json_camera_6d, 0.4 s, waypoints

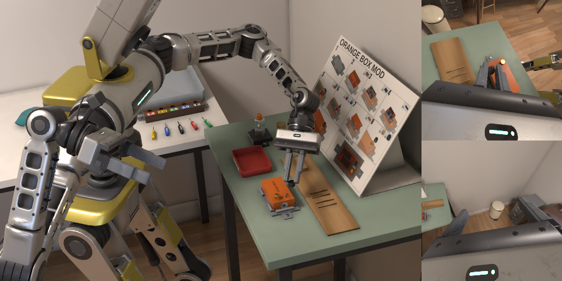R -106 52 1163, 91 40 -7, -15 17 -97, 110. L 207 96 1663, -19 96 -22, -94 -12 33, 16. Base. Camera 1910, -9 -84 -54
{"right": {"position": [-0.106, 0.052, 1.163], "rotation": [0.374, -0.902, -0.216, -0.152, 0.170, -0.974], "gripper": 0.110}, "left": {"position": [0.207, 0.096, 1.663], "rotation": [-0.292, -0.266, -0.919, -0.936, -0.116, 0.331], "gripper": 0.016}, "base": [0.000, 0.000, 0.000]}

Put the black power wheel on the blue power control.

{"right": {"position": [-0.106, 0.052, 1.163], "rotation": [0.374, -0.902, -0.216, -0.152, 0.170, -0.974], "gripper": 0.110}, "left": {"position": [0.202, 0.095, 1.669], "rotation": [-0.291, -0.266, -0.919, -0.935, -0.122, 0.332], "gripper": 0.000}, "base": [0.000, 0.000, -0.001]}
